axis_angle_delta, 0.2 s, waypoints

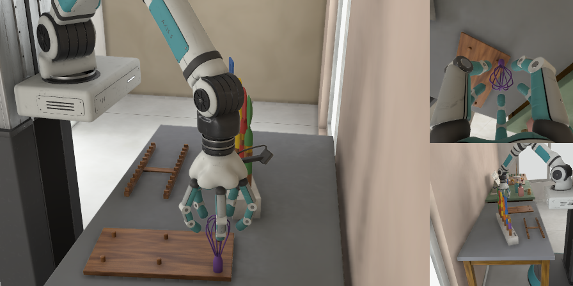R 526 -335 128, 0 0 -100, -30 -95 0, 69, tips 0 -42 146, 40 -13 147, 25 34 147, -25 34 147, -40 -13 147. Base. Camera 723 -1164 669, -22 89 -41, 97 24 0

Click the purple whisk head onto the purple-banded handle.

position: 0.0 -0.1 -2.6; rotation: -0.49 -0.87 0.02 0.2; gripper: 6.8; thumb: 0.0 0.0 0.0; index: 0.0 0.0 0.0; middle: 0.0 0.0 0.0; ring: 0.0 0.0 0.0; little: 0.0 0.0 0.0
base: 0.0 0.0 0.0
